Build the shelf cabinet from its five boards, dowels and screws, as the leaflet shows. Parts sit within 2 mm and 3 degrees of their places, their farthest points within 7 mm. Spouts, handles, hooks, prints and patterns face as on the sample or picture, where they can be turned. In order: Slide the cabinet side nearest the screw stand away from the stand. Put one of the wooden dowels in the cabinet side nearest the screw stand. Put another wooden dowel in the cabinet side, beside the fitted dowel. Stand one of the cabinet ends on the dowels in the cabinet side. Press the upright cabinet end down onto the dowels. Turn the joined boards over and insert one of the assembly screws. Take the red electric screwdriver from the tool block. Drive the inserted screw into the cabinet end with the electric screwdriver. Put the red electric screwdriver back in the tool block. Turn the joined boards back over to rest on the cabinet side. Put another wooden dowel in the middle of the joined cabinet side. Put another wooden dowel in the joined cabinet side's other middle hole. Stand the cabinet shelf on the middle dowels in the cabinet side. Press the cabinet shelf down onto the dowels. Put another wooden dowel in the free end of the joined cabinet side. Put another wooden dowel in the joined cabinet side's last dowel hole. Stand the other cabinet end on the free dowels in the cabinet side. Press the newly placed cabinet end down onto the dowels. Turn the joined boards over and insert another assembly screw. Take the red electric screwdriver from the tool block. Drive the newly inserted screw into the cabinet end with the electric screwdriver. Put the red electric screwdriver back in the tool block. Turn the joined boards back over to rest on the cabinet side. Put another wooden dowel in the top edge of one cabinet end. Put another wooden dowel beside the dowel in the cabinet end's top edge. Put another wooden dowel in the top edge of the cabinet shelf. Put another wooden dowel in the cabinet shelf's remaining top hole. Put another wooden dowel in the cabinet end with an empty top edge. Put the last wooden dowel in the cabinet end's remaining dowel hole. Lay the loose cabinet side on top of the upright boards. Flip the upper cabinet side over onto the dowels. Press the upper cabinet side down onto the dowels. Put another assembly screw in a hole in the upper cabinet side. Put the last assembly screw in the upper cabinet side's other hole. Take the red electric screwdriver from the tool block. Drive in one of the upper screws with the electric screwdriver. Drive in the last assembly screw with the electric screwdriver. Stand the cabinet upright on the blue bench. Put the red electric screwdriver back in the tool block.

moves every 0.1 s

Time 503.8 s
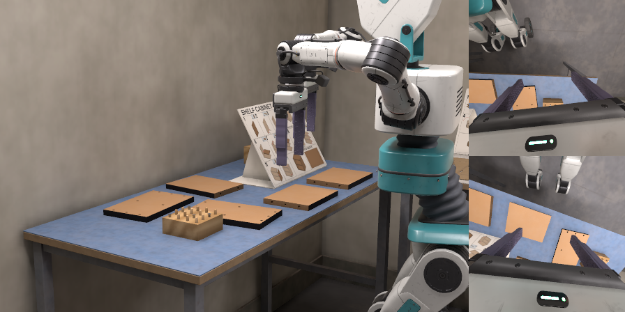C512 R552593767500600500461500408128e591528831 L534594682500600500461500408128e579528621

hold
R500497500 L500497500
R500491500e500491500 L500491500e500491500
R500483500e500482500 L500483500e500482500
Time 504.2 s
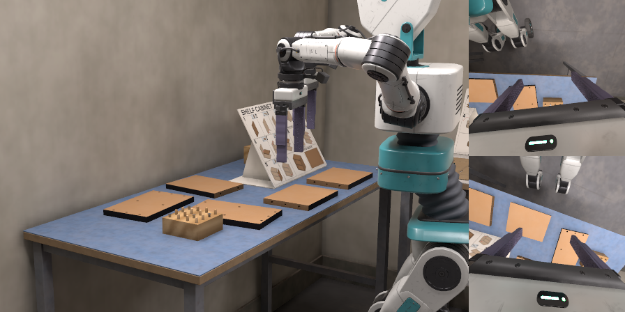C512 R552590767500600500461500408128e592526830 L534591682500600500461500408128e579526621

R500477500e500478500 L500477500e500478500
R500474500e501478499 L500475500e501477501
R500477500e500479500 L500478500e501479501
R500481500e500480500 L500480500e500481500
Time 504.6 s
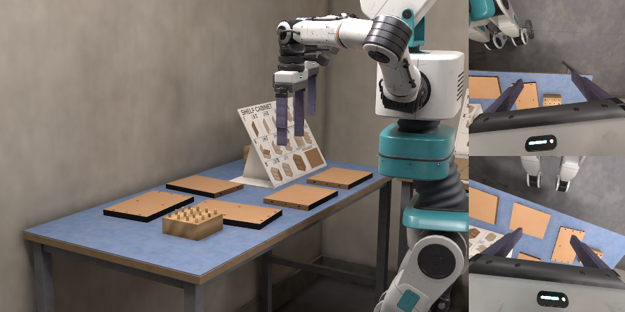C512 R552581767500600500461500408128e592516830 L534582682500600500461500408128e579516622

R500484500e499482501 L500484500e499482499
R500491500e499486501 L500491500e499487499
R500498500
hold
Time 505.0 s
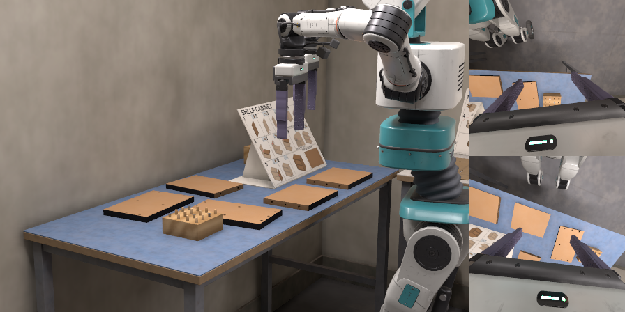C512 R552577767500600500461500408128e591510830 L534578682500600500461500408128e579511621

hold
hold
R499499500500500501500
R491502502499500507500
R482504504497499515500
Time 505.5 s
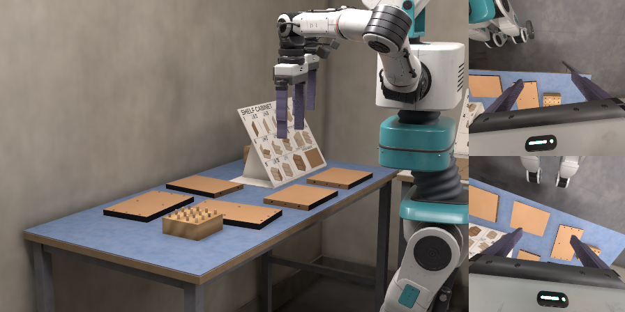C512 R550577767495600499461498408128e592510832 L534578682500600500461500408128e579511621

R473503506494498523500
R466500507491496531500
R462493507487493537500
R463486505483489539500
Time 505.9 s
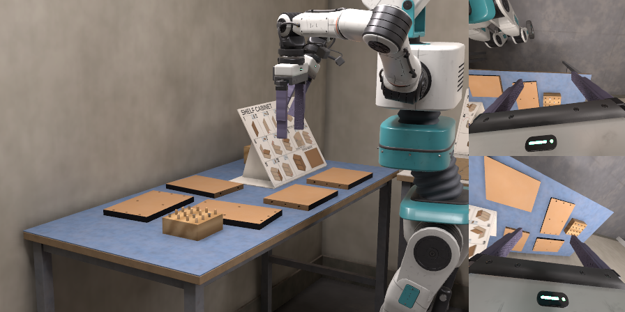C512 R536577770453587485475470408128e602514847 L534578682500600500461500408128e579511621

R475480502477486536500
R490478499471484530500
R501482499473487517500e543543534
R506488499479492505500e529520517
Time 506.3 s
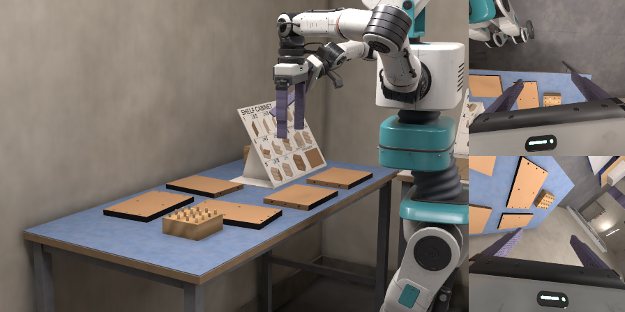C512 R530570770430551450510437423128e621534867 L534577682500600500461500408128e579511621

R507492497482494499500e520511510
R508493497482495498500e516509507
R508492499481495498500e515511506
R507491501480496496500e513528506
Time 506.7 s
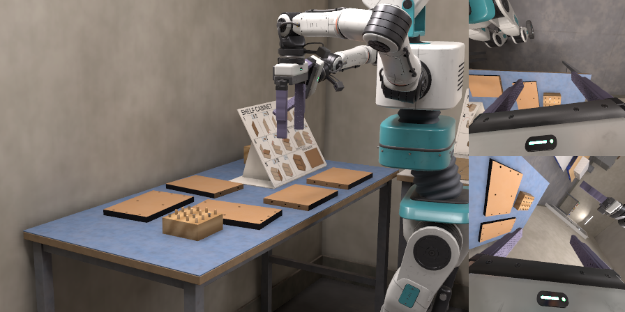C512 R534565769436531429516416449128e629539871 L534578682500600500461500408128e579511621

R505488502478497494500
R506488502477497493500
R506488503476498492500
R503484508470500488500
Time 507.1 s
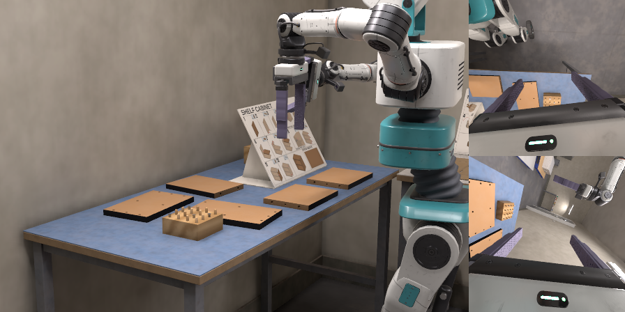C512 R536560770441511420508402481128e635559871 L534578682500600500461500408128e579510621

R499482513462503482500
R494484519458506477500
R490489522458508475500
R487496524460509474500
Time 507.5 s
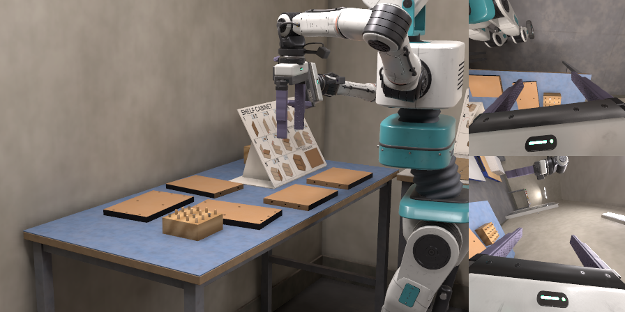C512 R534553779433483428477412541128e642577867 L534577682500600500461500408128e579510621

R485502527462511472500
R485509527463512470500
R487515527464512470500
R489521526465513469500e504508498
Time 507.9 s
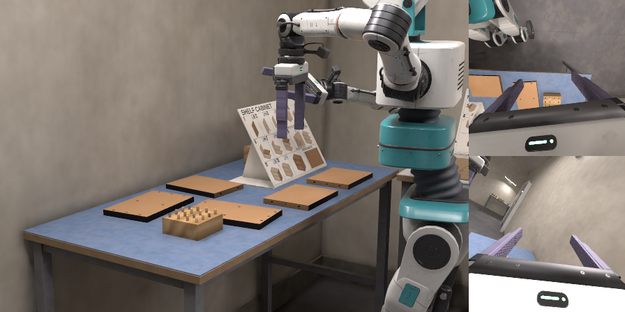C512 R528556789416482449460457581128e647582865 L534577682500600500461500408128e579510621

R491526525465514469500e500507498
R494530524466515469500e497506497
R497531523466516469500
R502534520467517469500
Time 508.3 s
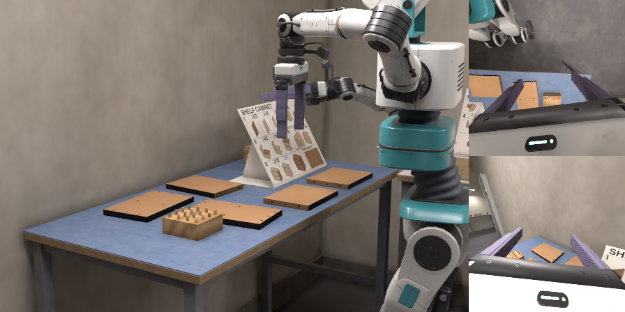C512 R525569801403508476480531593128e646585864 L534577682500600500461500408128e579511621

R506536518468519470500
R510537517468521470500
R514536515469522470500
R519536513472524469500
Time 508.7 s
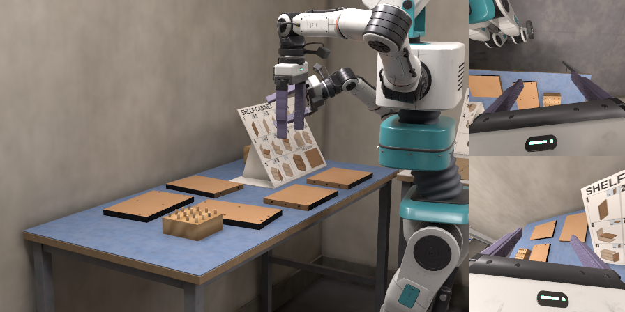C512 R529585809411544492529570565128e639589860 L534577682500600500461500408128e579511621

R523535511474526468500
R528532507475527467500
R532530504477528466500e468496491
R536526501479528465500e473478503
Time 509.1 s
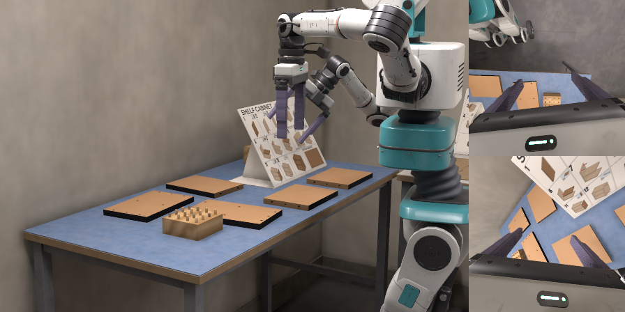C512 R540598811436577498575563521128e625589855 L534577682500600500461500408128e579511621

R540522499482528465500e481465513
R539515501488526467500e485463514
R536510502493522471500e488469510
R529506505499517477500e489474506
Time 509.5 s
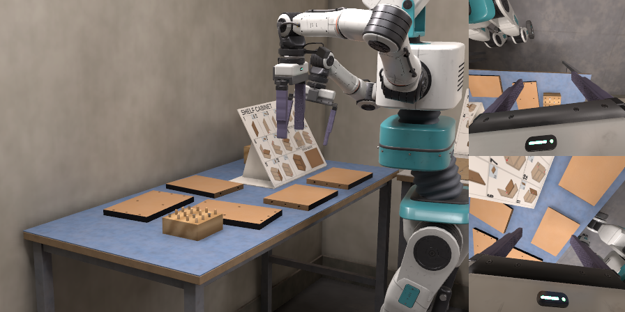C512 R556606811480598495595518475128e618575860 L534577682500600500461500408128e579511621

R521503509504511484500e490478503
R511500508505506491500e493487501
Re497495500
R500500500
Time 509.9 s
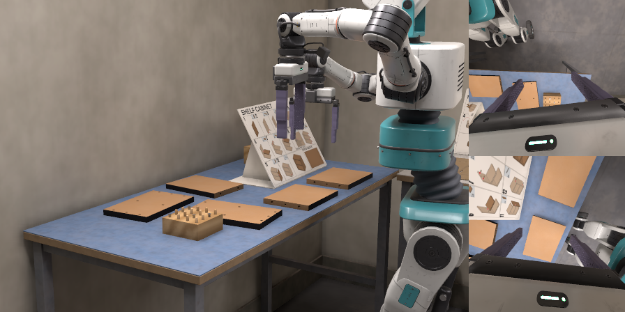C512 R564607814500600500592500461128e615568861 L534577682500600500461500408128e579510621

hold
hold
L500501499
L498505497500502500500
L496511493500506500500
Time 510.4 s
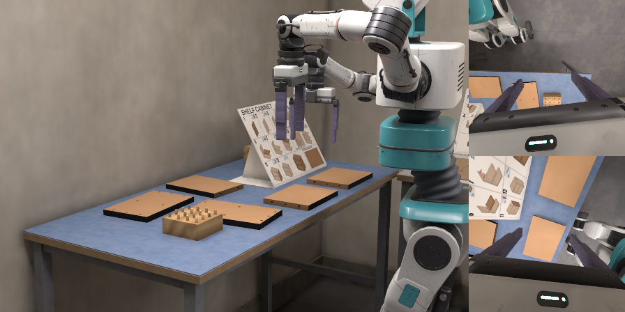C512 R564607814500600500592500461128e615568861 L534578681500600500460500408128e579511621

L494518490501509500500e496525490
L493525489501511499500e493534488
L493532490501514499500e491539490
L493537493500518499500e489544492
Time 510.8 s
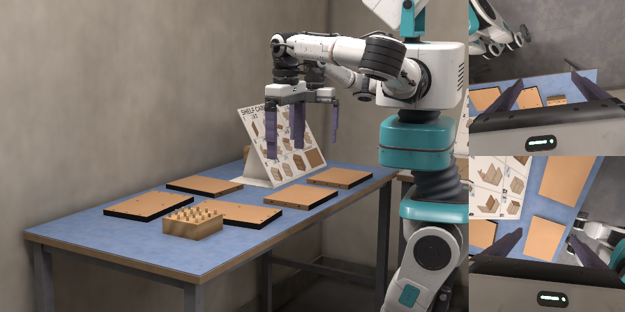C512 R564607814500600500592500461128e615568861 L531591676502600502442502419128e576525616

L495541498500521500500e488547496
L496543505500523500500e486550499
L497542511500524500500e483550505
L498540516500525500500e484547509
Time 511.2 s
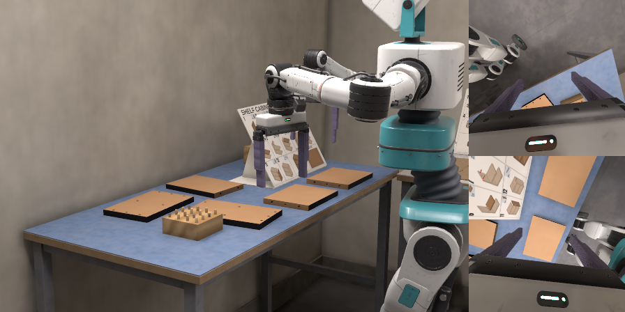C512 R564607814500600500592500461128e615568861 L529608679503600501420503441128e570547616

L498535521500525501500e484543513
L499530523499523502500e485537514
L500524522499519502500e487531515
L500517519500516502500
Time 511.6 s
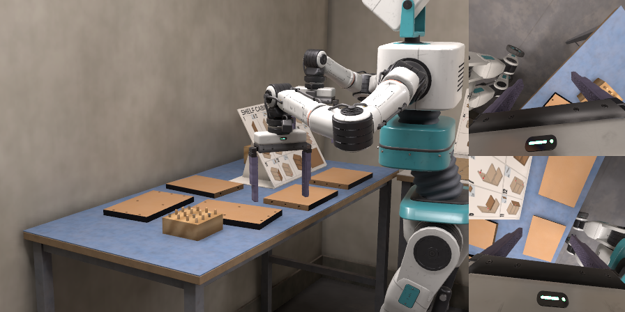C512 R564607814500600500592500461128e615569861 L529623689501600500403501475128e563564623

L500511514500511502500
L500506508500506501500
L500502503
hold
hold
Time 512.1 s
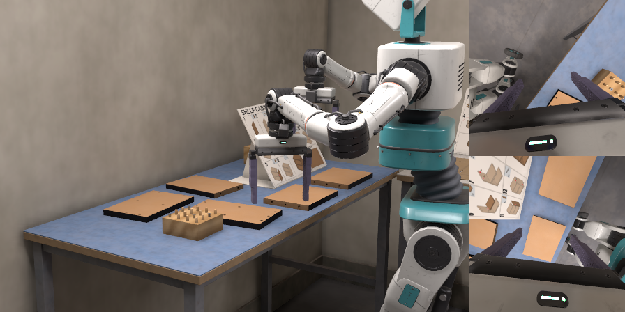C512 R564607814500600500592500461128e615568861 L529625692500600500401500483128e561569626

R496505492500500500460e495498498 L494505506500506500460
R490511482500500500460e487494494 L486511513500513500460
R483518470500501500460e478488490 L477518521500520500460
R478522461499502500500e470486483 L471523527500526500500
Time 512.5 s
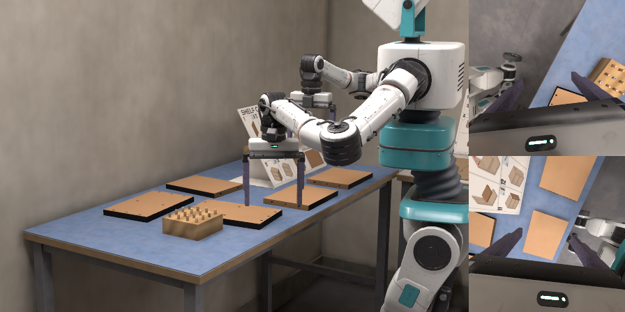C512 R560612807500600501592500460128e609566859 L523629698501600500400501502128e557576632

R475525456e466487477 L468525530500528501500
R473527454499501501460e466497470 L469524529501527501460
R473527452500502501460e467508463 L476519522501522501460
R474528451499502501460 L484512514501515501460
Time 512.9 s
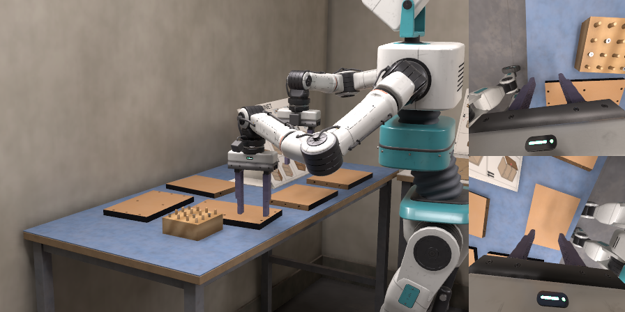C512 R548624787501600501591500458052e594564845 L511639710501600500408501540052e549583646

R474528451499502501460 L492506507501507501460
R474527453499502501467 L497501502500501501467
R475526455 L500500500
R477524459500501501500
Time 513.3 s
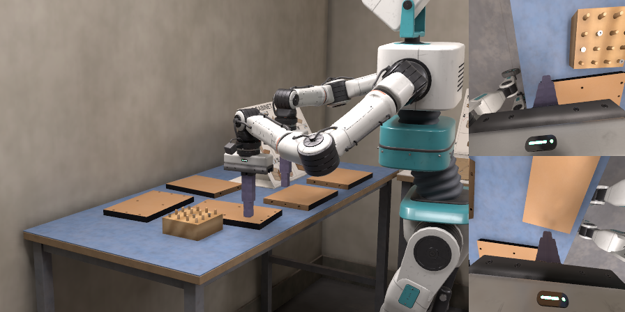C512 R538634769500600500590500456000e583570825 L509641711500600500411500546000e548584649

R483518468
R489511479499501501500
R495506490
R498502496
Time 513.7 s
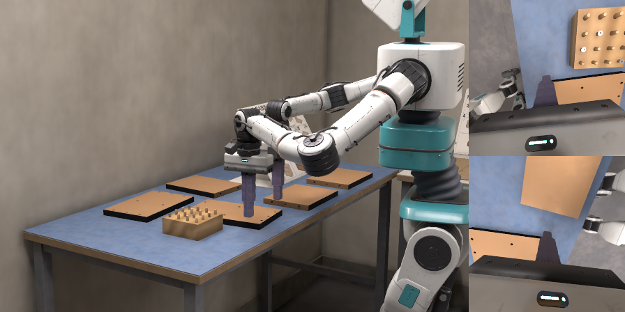C512 R532641757500600500589500455000e580572814 L509641711500600500411500545000e548584648

hold
hold
R500509500 L500509501
R500518500 L501518501
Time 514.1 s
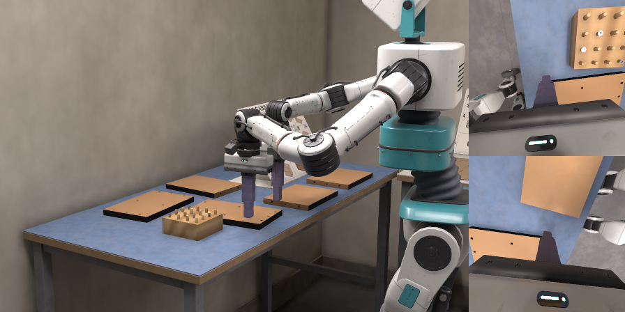C512 R531642756500600500589500455000e581573813 L509641711500600500411500545000e548584649

R500521499 L501522501
R499520498 L500520501
R498513496 L502513504
R496506492 L504505508
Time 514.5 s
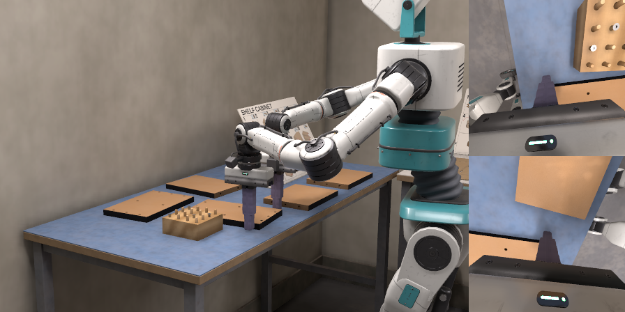C512 R531651755500600500589500455000e581576811 L509651712501600500411501545000e550587649

R495502490 L505502510
R496500491 L506501511
R502500493499500501500e499497500 L511501516502502500500
R509500497498501501500 L517501521503503499500
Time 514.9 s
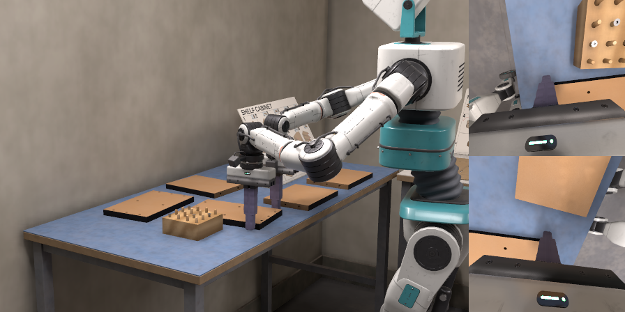C512 R530651755501600502589500454000e581575809 L510651713499600498410500544000e550588651

R518499501497502501500 L524501527503504498500
R522499503497502501500 L527499529503505498500
R519500500497502501500 L524499527
R514499496 L519499524504503498500
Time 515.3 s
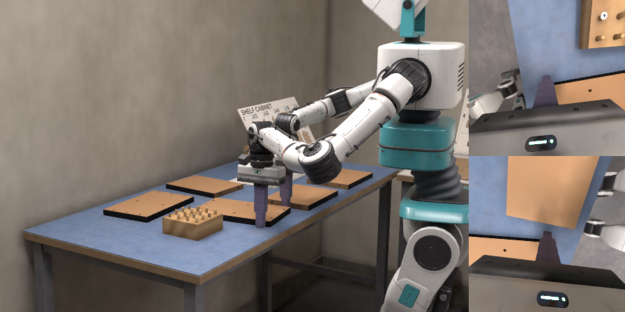C512 R538651760500600502587501451000e584577819 L517651719499600497412500548000e550590654

R508499493497500500500 L514499519
L510499516
hold
hold
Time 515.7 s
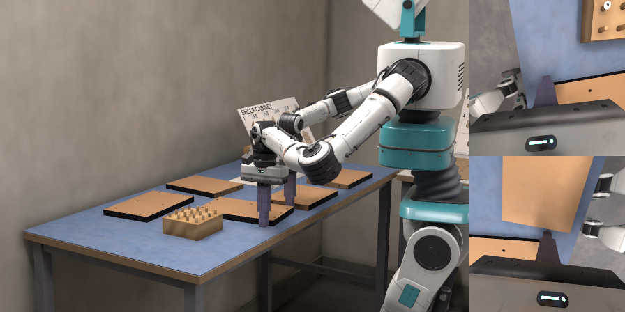C512 R541651762501600502586500449000e585578821 L519651721499600497413501549000e550591654

R501499493 L504499509
R503499497 L502499505
R504498500 L500497501
R504495504 L498494497502501500500
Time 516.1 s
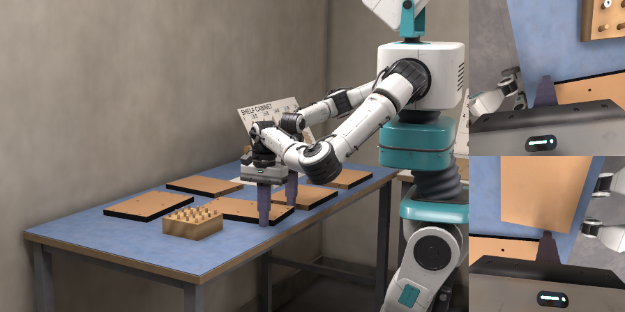C512 R543651762500600500587500450000e586578823 L520651721500600500413500550000e550590653

R503487505500500500500 L497486497
R500481504 L497480501
R495484508 L493483509501500501500
R490490515 L486491519502500503500
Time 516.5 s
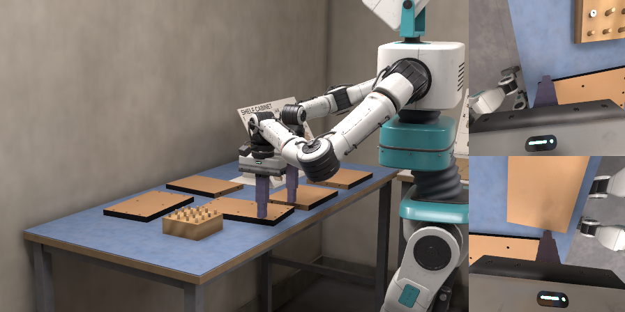C512 R542645764500600500587500450000e586575826 L518644722499600501414499550000e548588654

R482494527 L477496530503500505500
R476497535 L470497540504500507500
R474498539 L466497546505500508500
R475498538 L464497549505500509500
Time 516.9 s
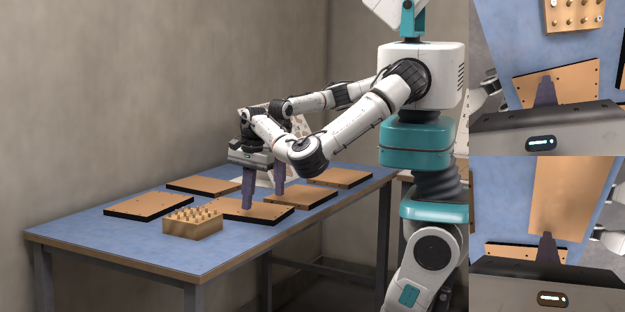C512 R533643778500600500587500450000e587572830 L505642739490599507414488550000e543589667

R481498529 L463497550505501510500
R487499518 L464496550505501510500
R493500509 L466496546505500509500
L469496541505500508500
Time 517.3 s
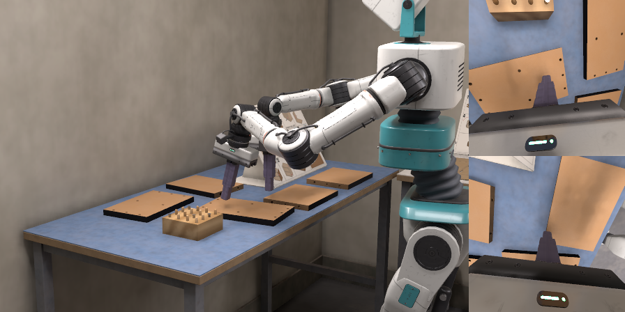C512 R527642788500600500587500450000e587571832 L490641760477596513417474549000e539587685

L476497531504500507500
L484498521503500505500
L492499510
L498500503
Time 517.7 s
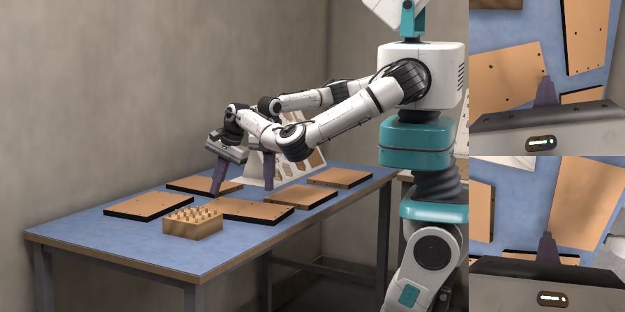C512 R527642788500600500587500450000e587571832 L483640770471594517419467548000e538585693

hold
hold
B501500499
B509500489
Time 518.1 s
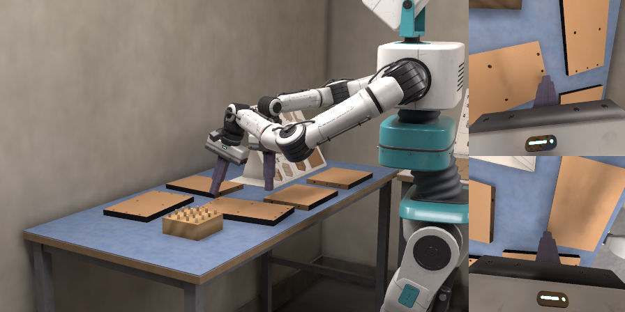C512 R527642788500600500586500450000e587571832 L482640771471594518419466548000e538585693

B522499473
R499501502 L499502502 B532499461
B533499461
B523500473
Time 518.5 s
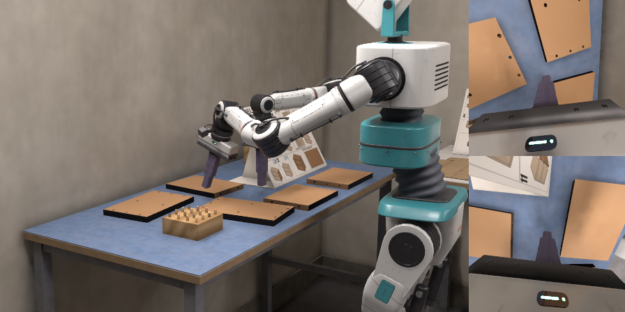C512 R521643806500600500580500441000e586571842 L475640794473594521425466557000e524585709

hold
L501498498
R501499498
hold
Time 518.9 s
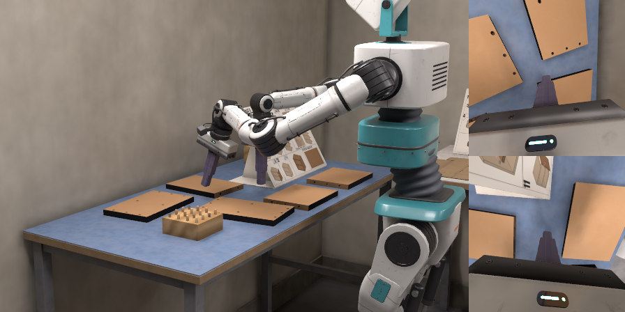C512 R521642806500600500580500440000e586571844 L475640795473594521425466557000e522585712

hold
hold
R495499509502500503500
R489499520504500505500
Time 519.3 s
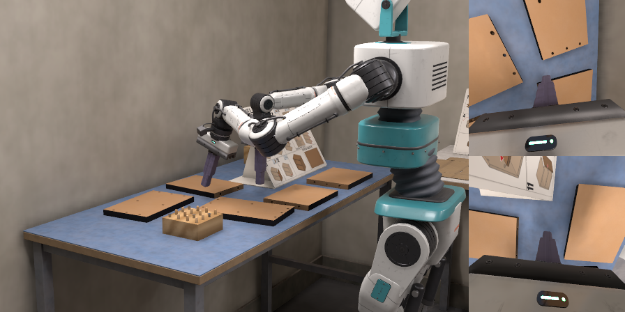C512 R520642809497600502580504440000e587571844 L475640795473594521425466557000e522585712

R482498532507501509500
R476497541509501512500
R475496544509501513500
R476496542509500512500
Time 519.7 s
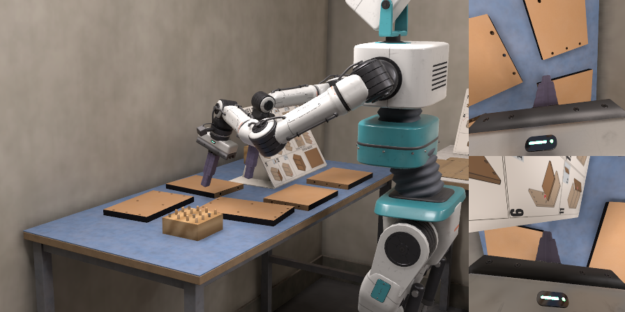C512 R511641825483598513577522440000e590569849 L475640795473594521425466557000e522585712

R482497533508500509500
R489498521505501506500
R495499510
R498500503501500501500
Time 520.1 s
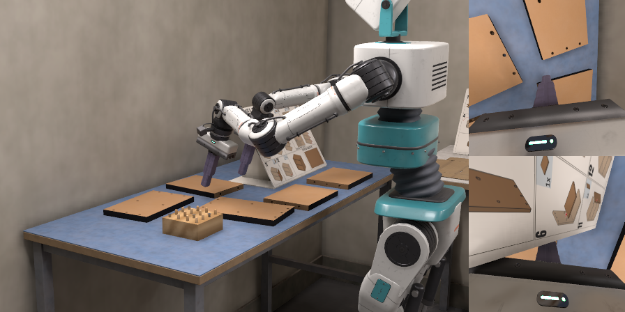C512 R505640835474594521574534442000e591568851 L475640795473594521425466557000e522585712

hold
hold
hold
hold
R500509500 L500509502
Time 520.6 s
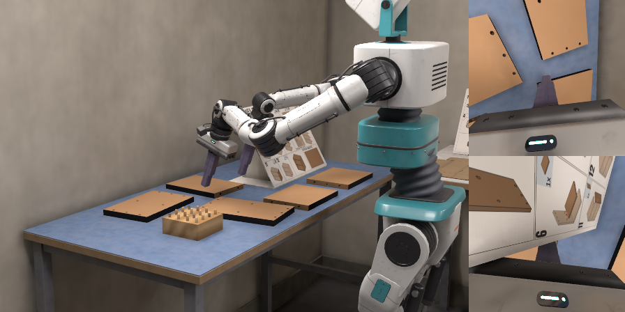C512 R505640835473594522574534443000e591568851 L475640795473594521425466557000e522585712

R500518500 L499518503
R500522500e500508496 L499522502
R499519499e500505497 L500519501
R498513497 L503513504
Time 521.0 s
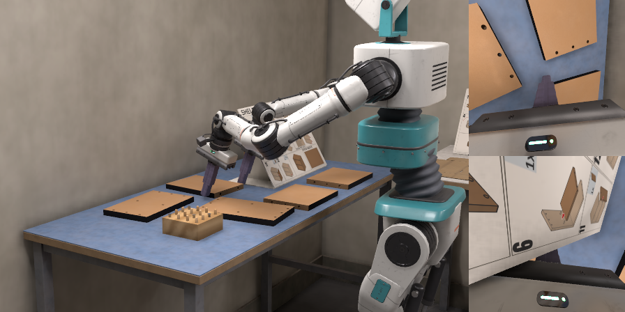C512 R505649835473594522574534443000e591572849 L475649796473594521425466557000e523588713

R495506493 L506506507
R494502491 L507501509
R494500490 L507500509500501500500
R495500485499503501500 L505500509501505500500
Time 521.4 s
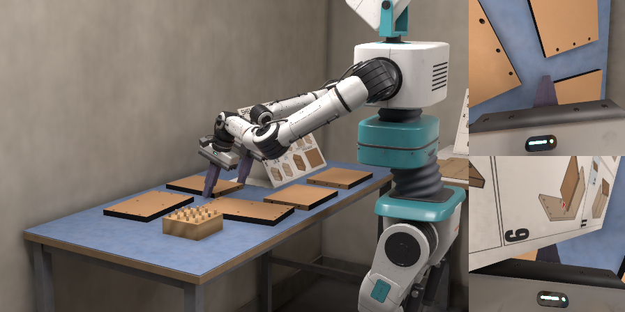C512 R504650834475594524573534442000e589572847 L476650797472594519426466558000e524588715

R496500480498507502500 L502501507502510499500
R498500473498509502500 L499500506502513499500
R499500470497510501500 L499500505502514498500
R498498470497511502500 L499498507503514498500
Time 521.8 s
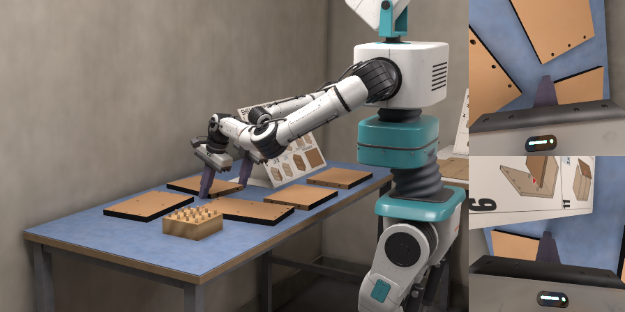C512 R505651828479594528563535430000e586573842 L472651795476594523436467569000e523587713

R497498471498512502500 L499498508503515499500
R496498472498512502500 L500497509503515499500
R496498472497511502500 L501497510502515498500
R495498475498509502500 L503498511503514498500
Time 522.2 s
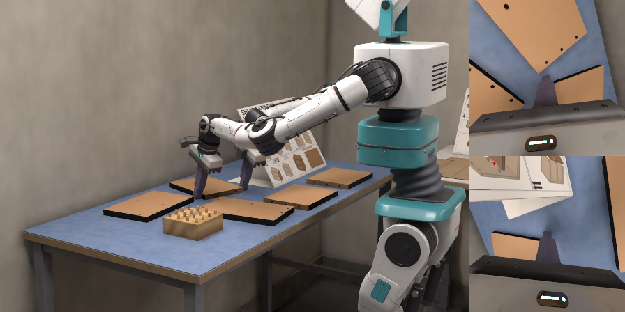C512 R507651820485594532548535419000e582575835 L468650794480594527451467580000e521585712

R494498479498507502500 L505497511503511498500
R493498483 L508497511503507498500
hold
hold
hold
